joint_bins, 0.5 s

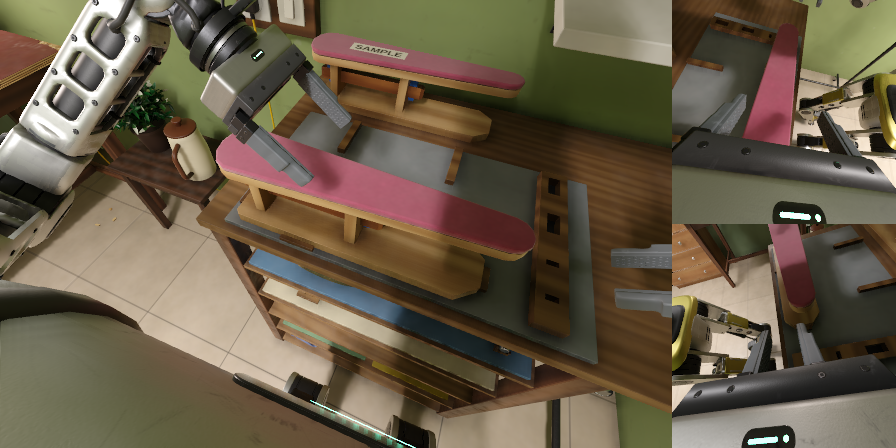R joints 7 46 11 126 -74 93 -46, 325 -191 965, 4 82 -57, 100 -4 0, 36. L joints 35 49 -16 119 -75 90 -39, 365 143 997, -3 -76 -65, -100 4 0, 100. Torso joints 367. Base. Head 21 55. Camera 108 26 1230, 54 21 -82, 36 -93 0

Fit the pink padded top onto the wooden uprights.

127 128 128 128 128 128 127 83 127 130 137 129 134 134 130 232 129 128 128 128 128 128
